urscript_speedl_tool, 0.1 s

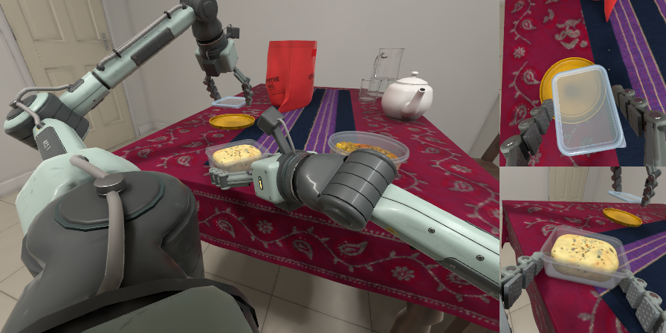R -13 204 377, -47 34 81, 86 0 50, 106. L -49 134 654, 20 83 53, 94 0 -35, 86. Camera 221, 0 48 88, 100 0 0

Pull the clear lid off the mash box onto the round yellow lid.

speedl(in_tool([0.000, 0.000, 0.000, 0.00, 0.00, 0.00]), a=5) # right
rq_move(31) # right
speedl(in_tool([0.064, -0.059, 0.150, 0.28, 0.00, -0.41]), a=5) # left
rq_move(75) # left
